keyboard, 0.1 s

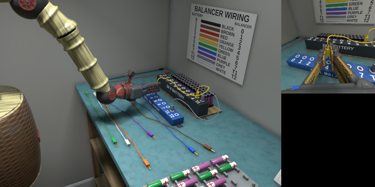R 68 483 1021, 74 18 65, 66 -2 -75, 10. Base. Camera 576, 0 45 89, 100 0 0

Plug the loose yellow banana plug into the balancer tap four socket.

> f1 s1 i1 l1 x5
